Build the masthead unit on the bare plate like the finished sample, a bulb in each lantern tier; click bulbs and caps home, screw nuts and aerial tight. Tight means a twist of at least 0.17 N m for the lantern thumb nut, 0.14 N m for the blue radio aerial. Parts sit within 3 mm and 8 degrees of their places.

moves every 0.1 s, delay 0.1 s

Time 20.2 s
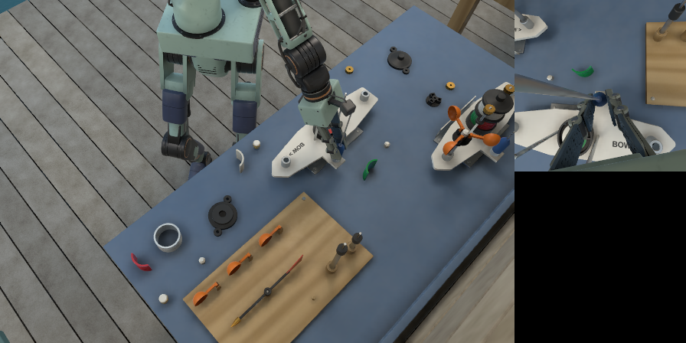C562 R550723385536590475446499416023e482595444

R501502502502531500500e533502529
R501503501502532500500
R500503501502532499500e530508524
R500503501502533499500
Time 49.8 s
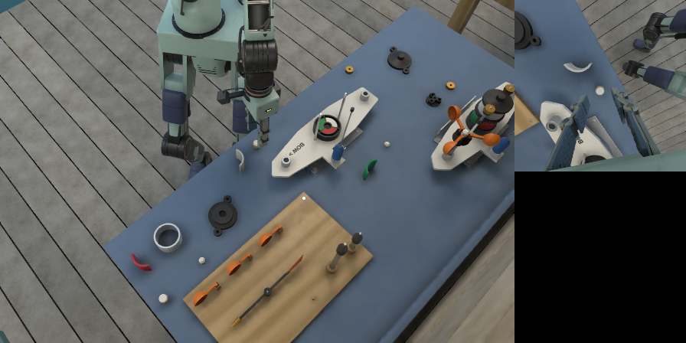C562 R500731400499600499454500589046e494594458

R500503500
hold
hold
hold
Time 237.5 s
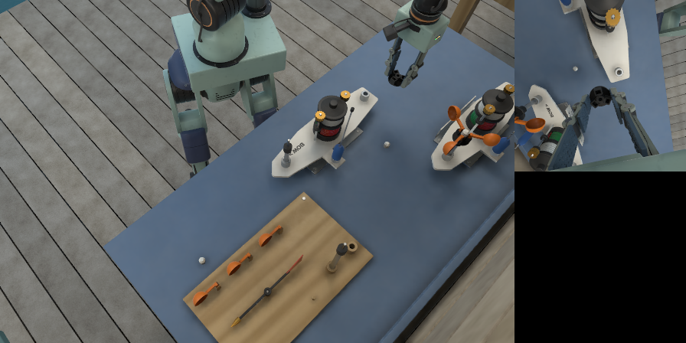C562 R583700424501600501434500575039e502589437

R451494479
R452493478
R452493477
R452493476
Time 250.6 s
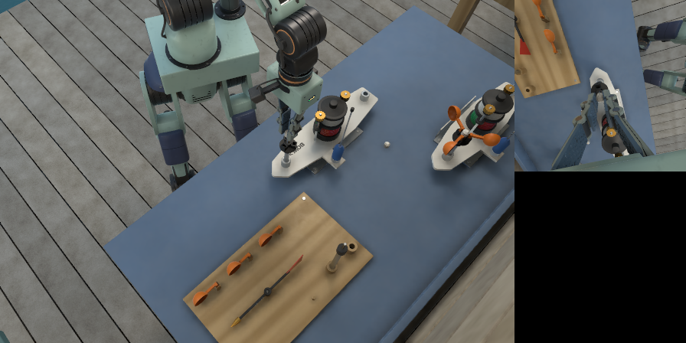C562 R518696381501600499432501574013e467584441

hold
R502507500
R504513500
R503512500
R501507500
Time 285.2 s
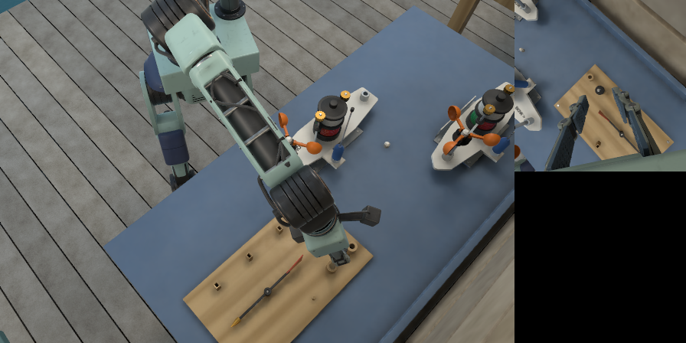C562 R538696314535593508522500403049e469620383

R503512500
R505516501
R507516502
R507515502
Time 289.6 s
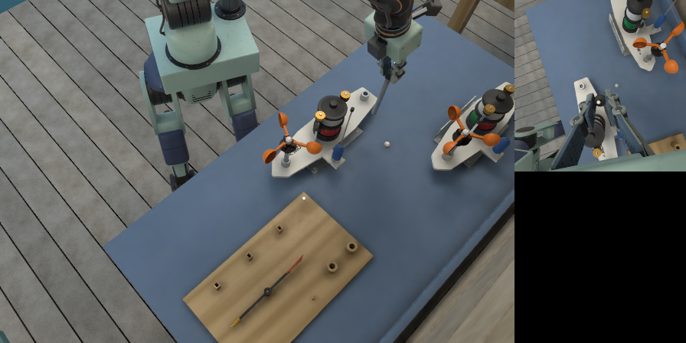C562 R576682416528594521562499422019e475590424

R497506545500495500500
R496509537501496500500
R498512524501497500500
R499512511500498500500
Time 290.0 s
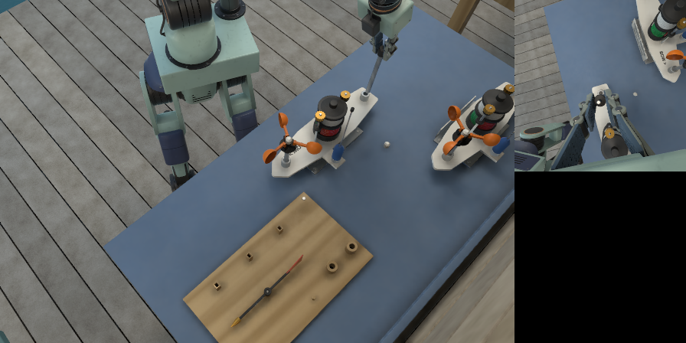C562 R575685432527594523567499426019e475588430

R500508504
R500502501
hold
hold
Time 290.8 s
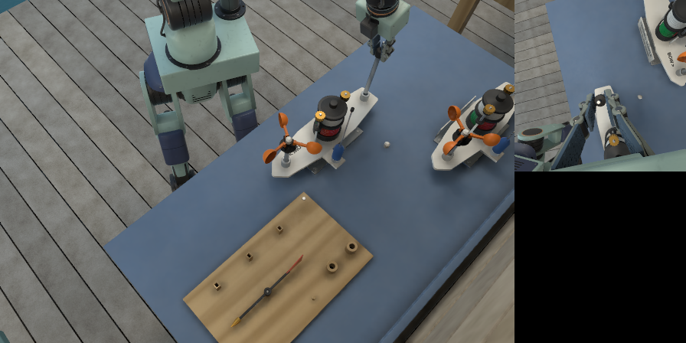C562 R576690434526594523568499427019e477589428

R500505500
R500506500
R500510500
R500513500
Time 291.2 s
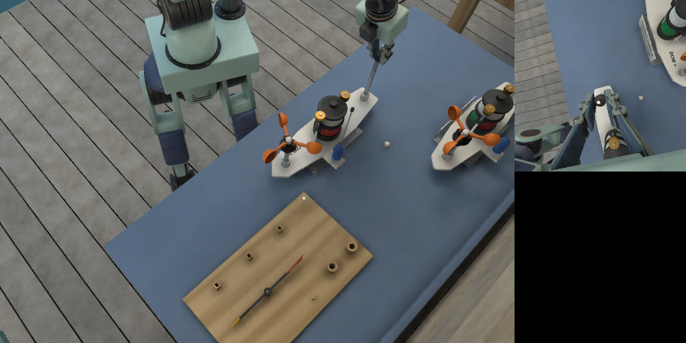C562 R576693434526594523568499427019e478590426

R500511500
R500507500
hold
hold
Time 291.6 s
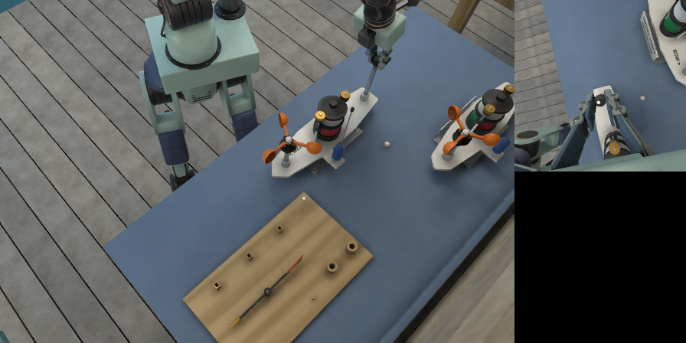C562 R576697434526594523568499427019e479591425

R500501500500500500510
R500500500
hold
hold
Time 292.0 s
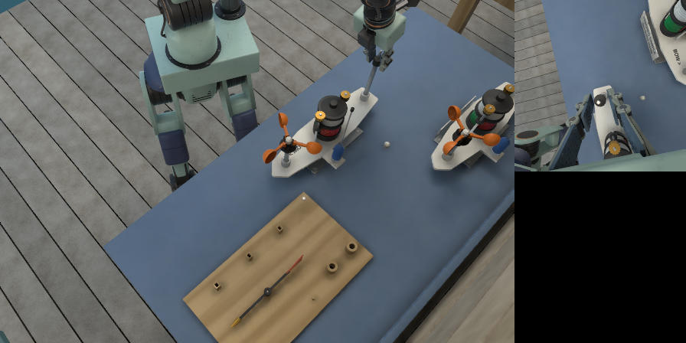C562 R576697434526594523568499427030e479591425

hold
hold
hold
hold
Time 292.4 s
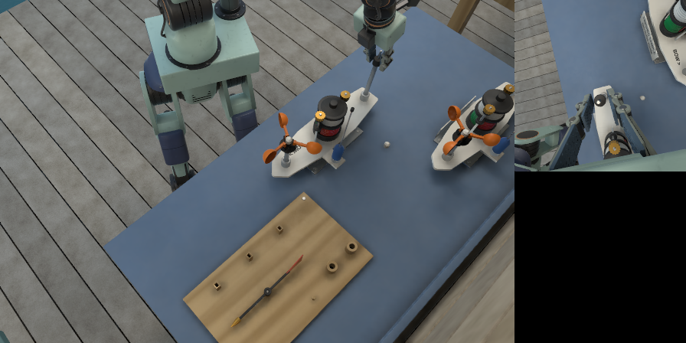C562 R576697434526594523568499427030e479591425

hold
hold
hold
hold
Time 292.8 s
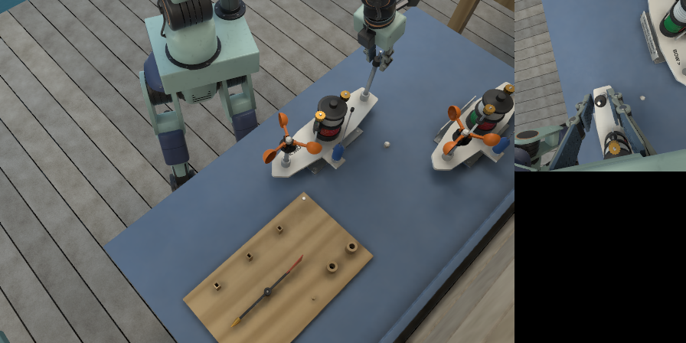C562 R576697434526594523568499427030e479591425

hold
hold
hold
hold
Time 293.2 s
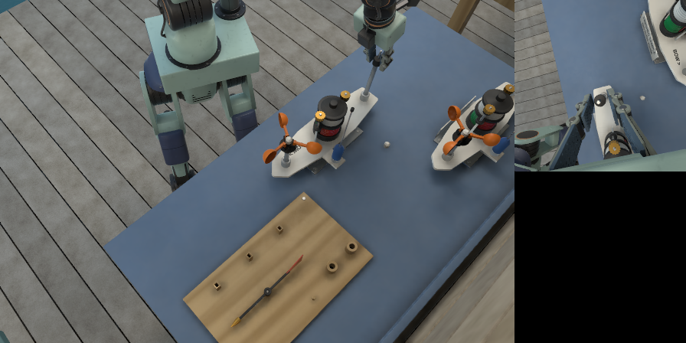C562 R576697434526594523568499427030e479591425

R498494498
R496487496
R494482495
R492482493
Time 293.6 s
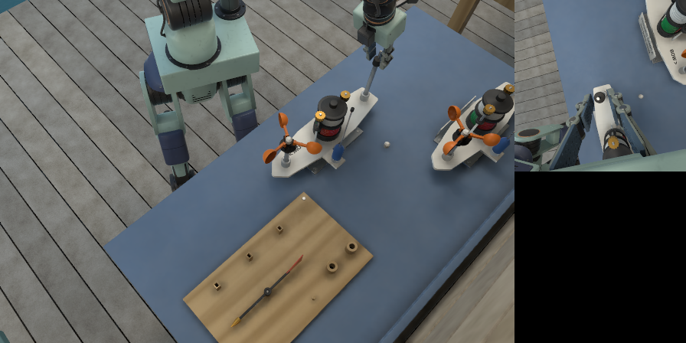C562 R574692432526594523568499427030e476589428

R484484487500500501500
R474488481499500502500
R465494477498500502500
R459500473498500503500
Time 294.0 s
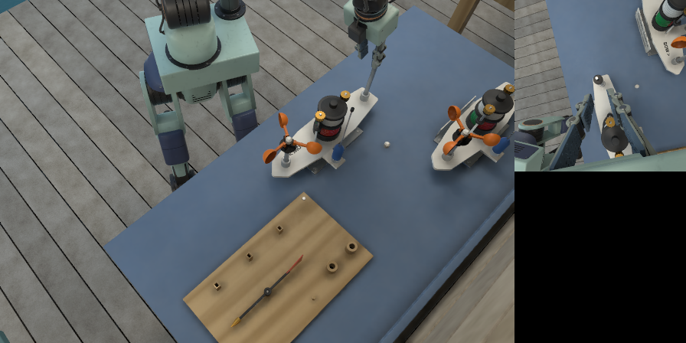C562 R564686425525594521568499427030e469586435

R457504471499500503500
R458506470499500503500
R461506468498500503500
R464506464498500503500
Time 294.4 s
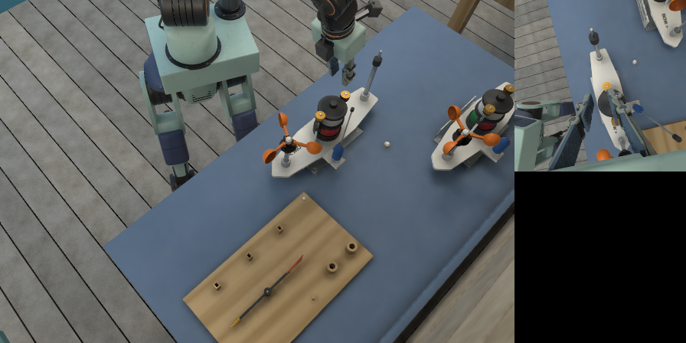C562 R545688411522596519568499427030e464584444

R468507460498500503500
R472507457498500503516
R476506455497500503500
R479506454497500503500
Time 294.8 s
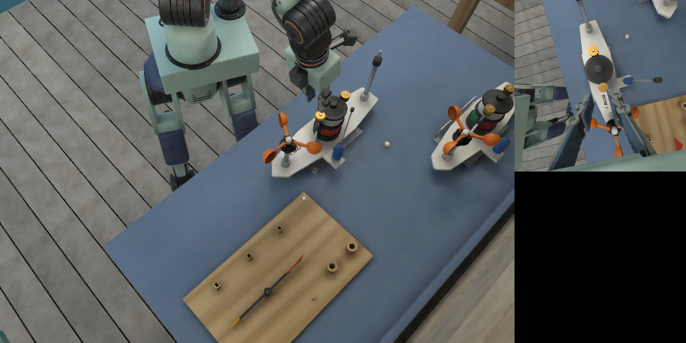C562 R532691393519597516568499427036e462585437

R481507453497500503500e492509466
R482507452498500503500e492511465
R484506450498500503500
R486506450497500502500
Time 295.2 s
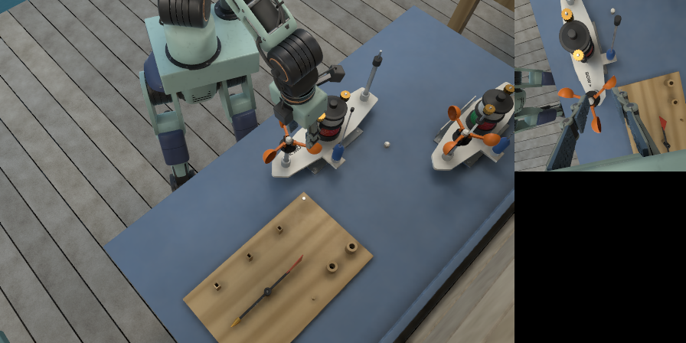C562 R523694371514598514568501427046e459590421

R488506451497500502500
R488506450497500502500
R489507449497500502500
R490507450497501502500
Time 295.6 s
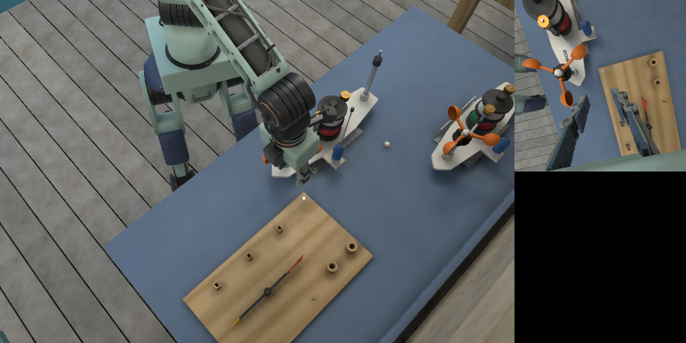C562 R517697349511599511568500427046e458597407

R491509451497501502500
R490511452497500503500
R490514451497500503500
R491517452497500502500
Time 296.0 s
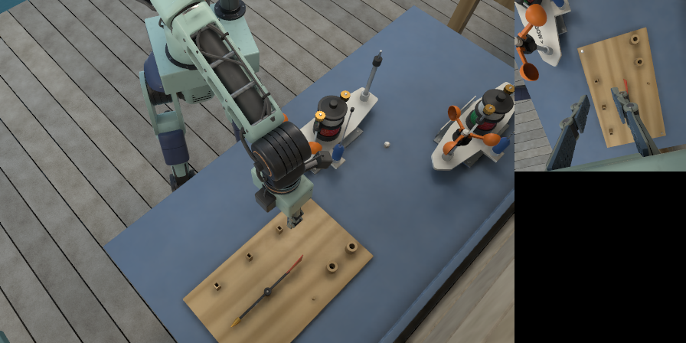C562 R513702330508599508568501427046e460605397

R492522455497500501500
R491526456497500502500
R493532461497500502500
R494538467497500502500
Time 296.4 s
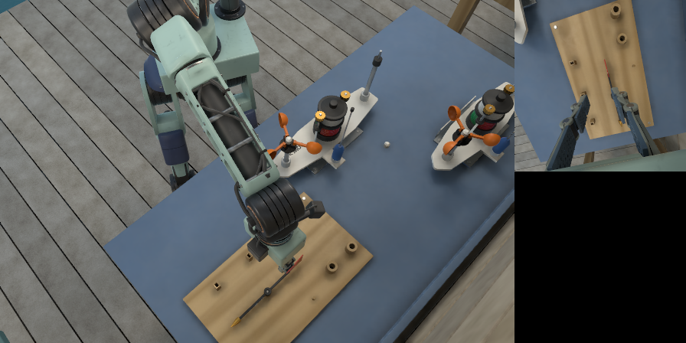C562 R508714309504600505568501427046e464623381

R497538477497500502500
R498535486497500501500
R500526494497500501500
R500518498
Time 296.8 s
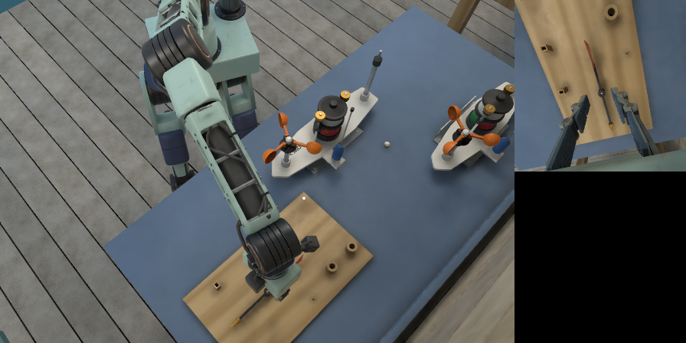C562 R506729302501600502568501426046e467633376

R501510499
hold
hold
hold
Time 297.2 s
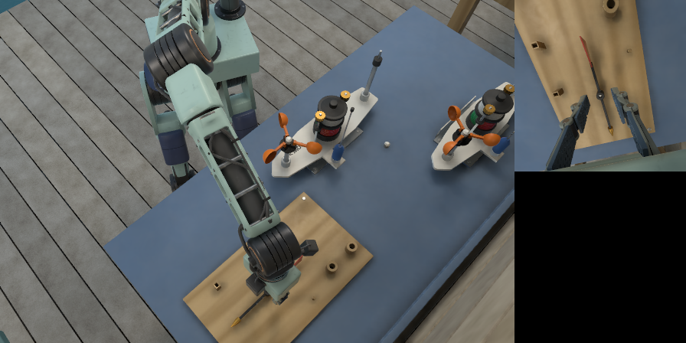C562 R506732302501600501568500426046e467634375

R499504499500500500483
R498508498
R499510498
R500511499499500500500
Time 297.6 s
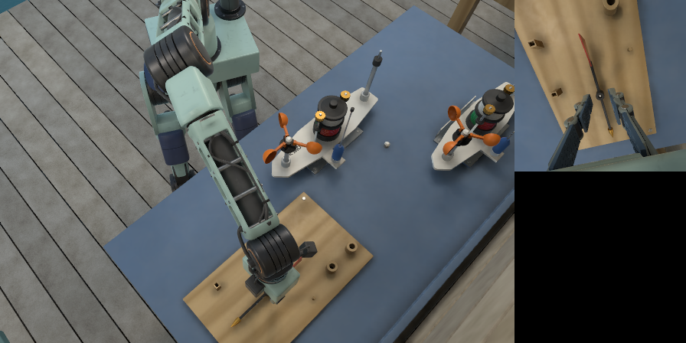C562 R506735301501600501568500426029e467635375

R500510500
R500507501
R500504500
R500502500
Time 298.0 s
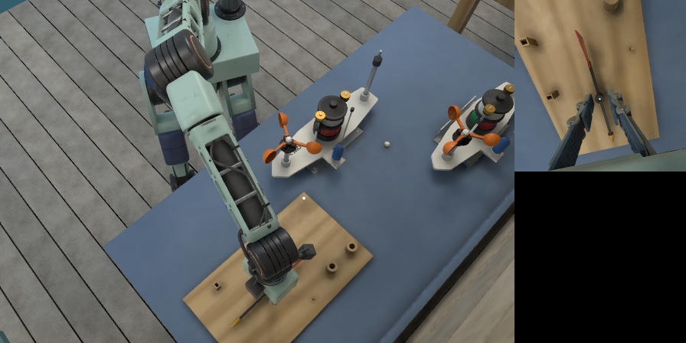C562 R506738301501600500568500427028e467636374

hold
R500500500500500500471
hold
hold
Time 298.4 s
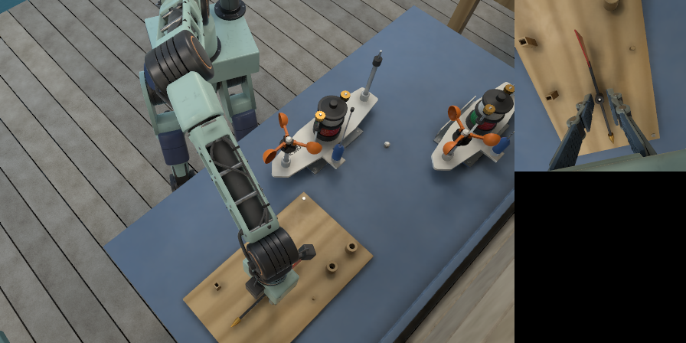C562 R506738301501600500568500426026e467636374

hold
hold
hold
hold
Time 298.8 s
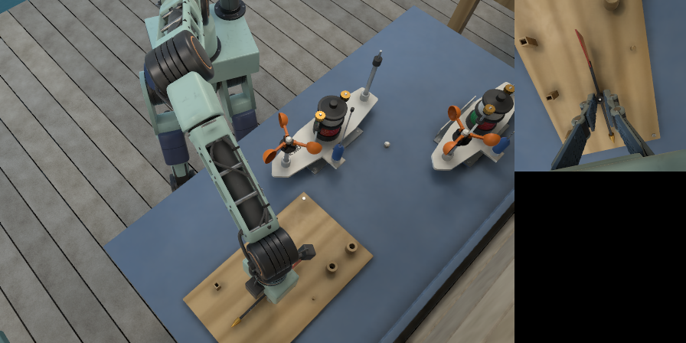C562 R506738301501600501568500427016e467636374

hold
R500495499
R500489500
R500484500
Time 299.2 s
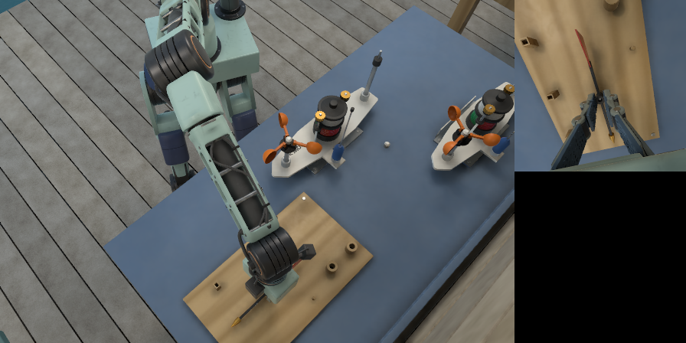C562 R506736301501600500568500427016e467635375

R500480500
R500472502
R501462506
R503456515
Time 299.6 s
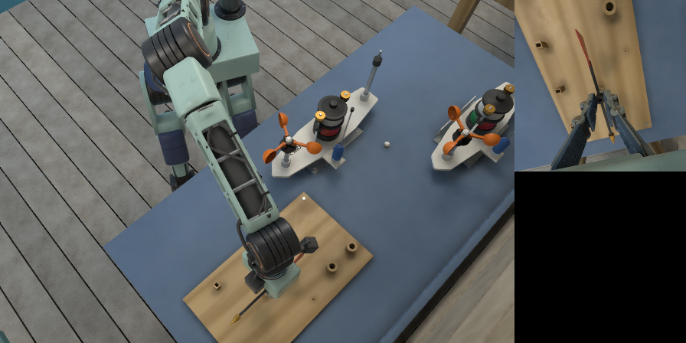C562 R506726302501600500568499426016e467631376

R505454523
R507458532
R508463539
R509469544
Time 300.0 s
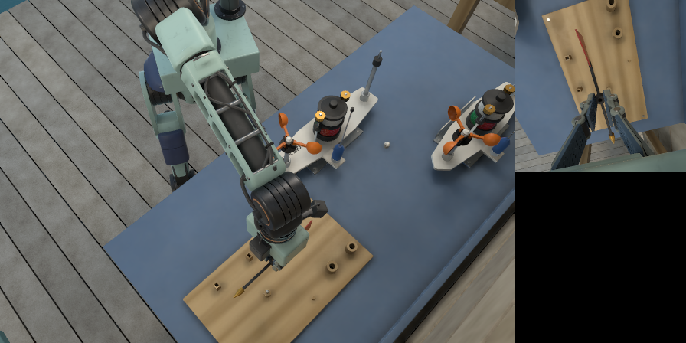C562 R509707313501600499568499427016e465617386

R510473547e494469531
R511478549e495472531
R512482551
R512485552
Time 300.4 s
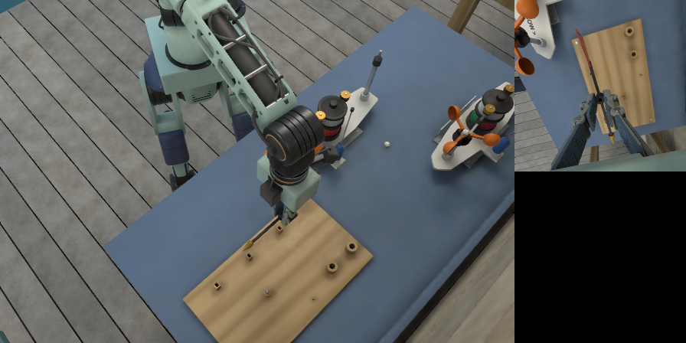C562 R515695336501600499568499426016e463599404

R512487552
R513488553
R513490553
R514491551501500501500
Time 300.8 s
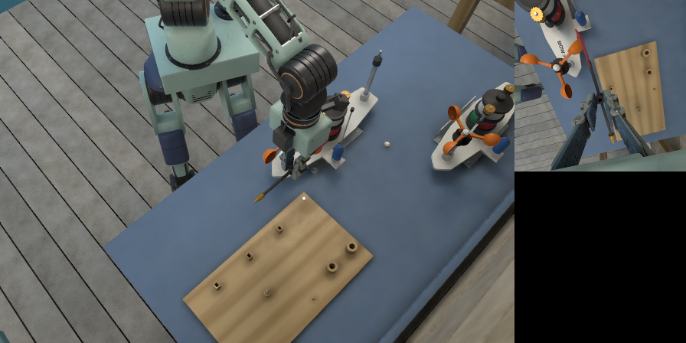C562 R520689360501600500568499426016e463590421

R515491551
R516490551
R517490551
R519490549
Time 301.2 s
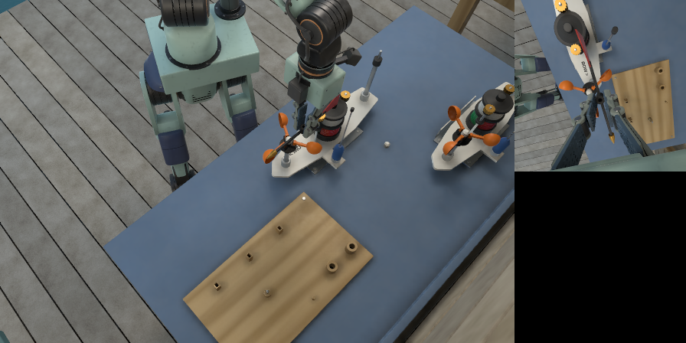C562 R528685382500600500568500426016e465585437

R521490549
R523490548
R526490545
R530490544500500500500
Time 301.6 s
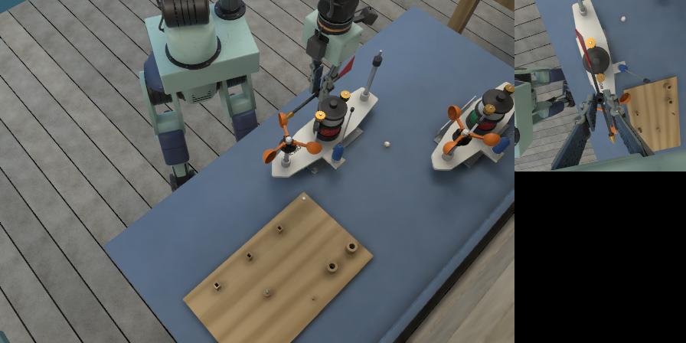C562 R538680403500600500568500427016e466584446

R534490542
R537490538
R541491533501500499500
R544493531
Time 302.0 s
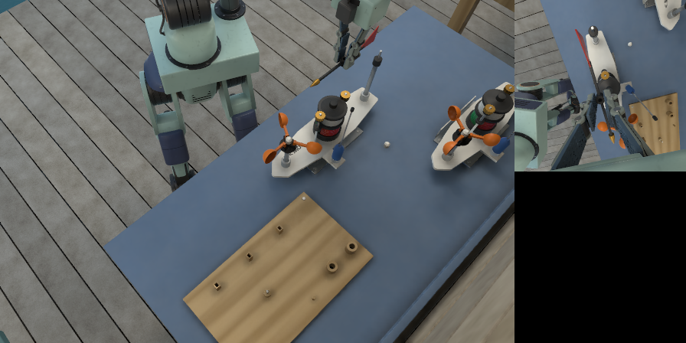C562 R555676420500600500568500426016e471585440

R545496530
R540501527500500499500
R533507522500500498500
R521512513
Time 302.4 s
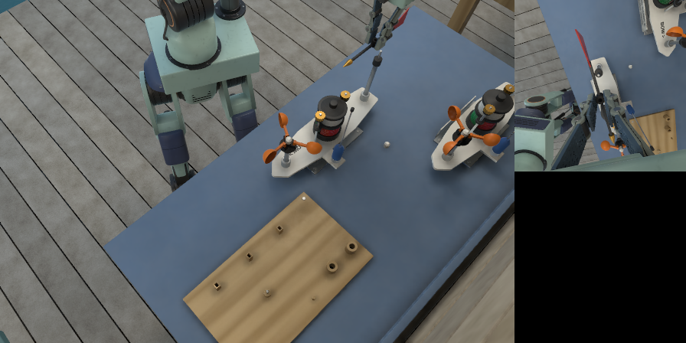C562 R571676431499600500568501426016e482590432

R510513506
R503509502
hold
R500500500
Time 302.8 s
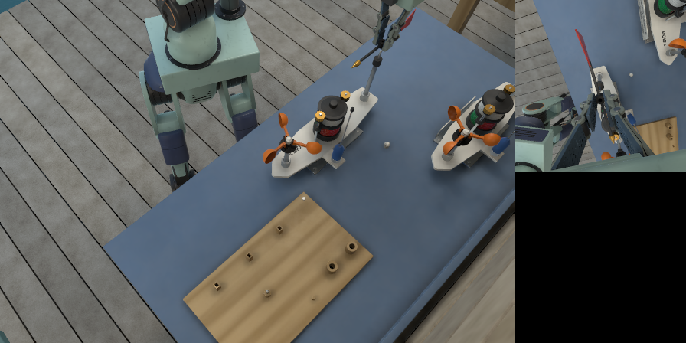C562 R575680434501600500568500426016e488592429

hold
hold
hold
R502505501
R504510503501499500500
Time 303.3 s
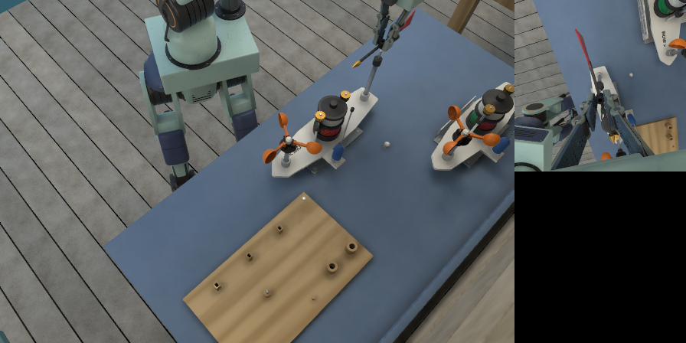C562 R575680434501600500568500426016e488592429

R503510503
R501507501
R500506500
R500506499
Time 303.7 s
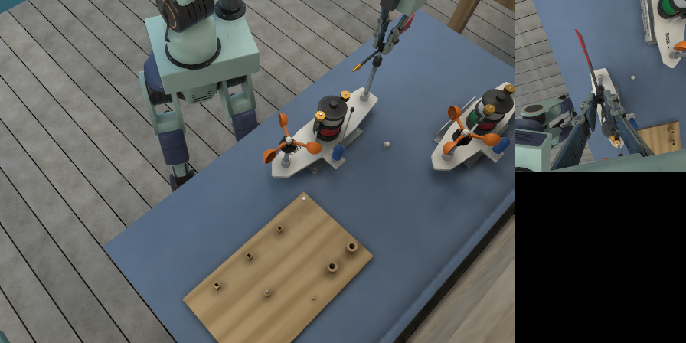C562 R576684435501600501568500427016e490594428

R500508500
R500509500
R500510500
R500510500
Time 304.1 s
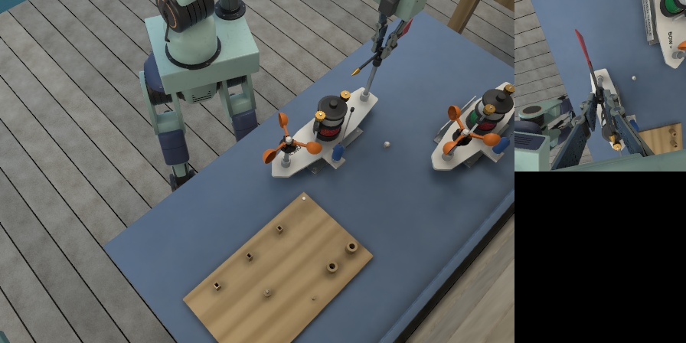C562 R576689434501600501568500427016e491594427

R500508500
R500505500
R500503500
R500501500
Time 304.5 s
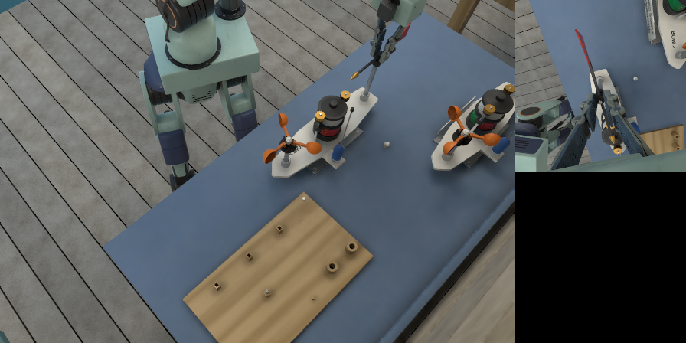C562 R576691435501600501568500427016e492595427

hold
hold
R500501500500500500510
R500500500
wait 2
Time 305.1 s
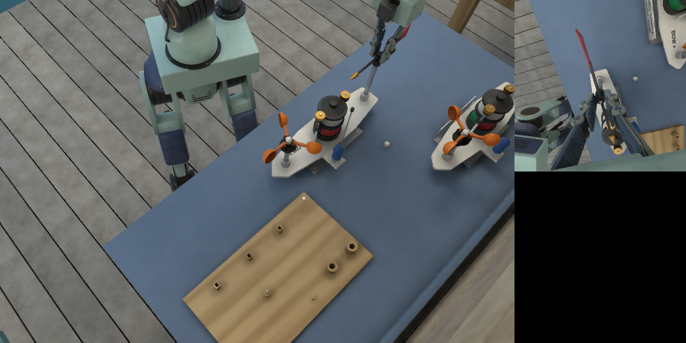C562 R576691435501600501568501427026e492595427

hold
hold
R500495500
R500490500
R500486500
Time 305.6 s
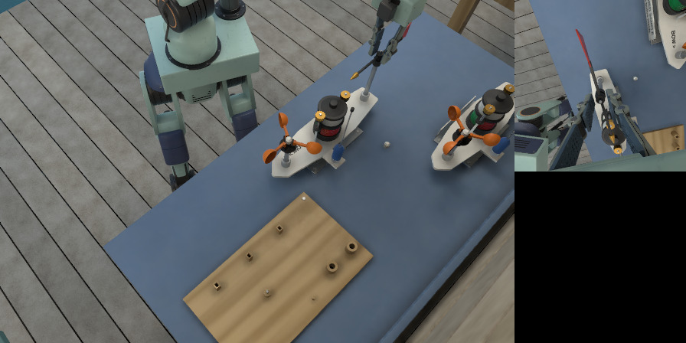C562 R576690435501600501568500427026e491594427

R500483499
R501474498
R503468494
R508477482e504505492
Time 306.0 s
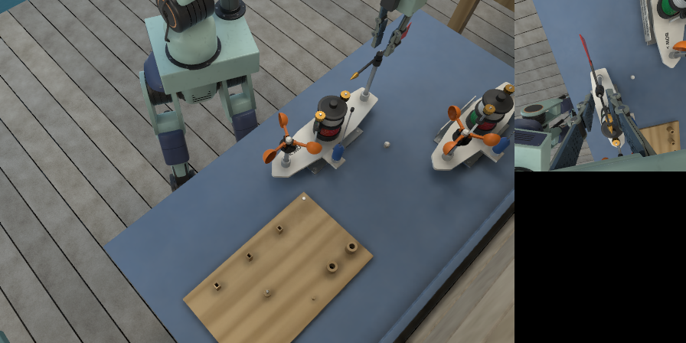C562 R577680434501600501568500427026e489593429

R514493469e512512483
R517514464e517516479
R517530467500500500518
R515539471
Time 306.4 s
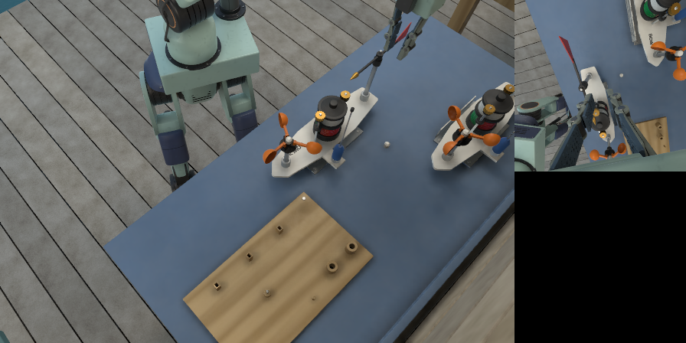C562 R582680421500600502568501427026e495599420

R513542474
R512545477
R511545480
R508546483
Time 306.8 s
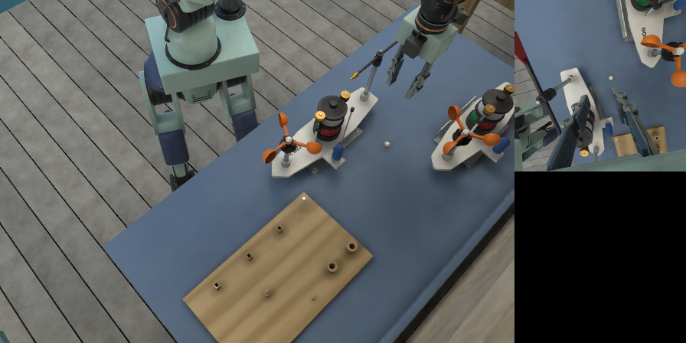C562 R587697411500600502568501427044e501606414

R507547486
R506548490
R504548493500500500500
R502544496
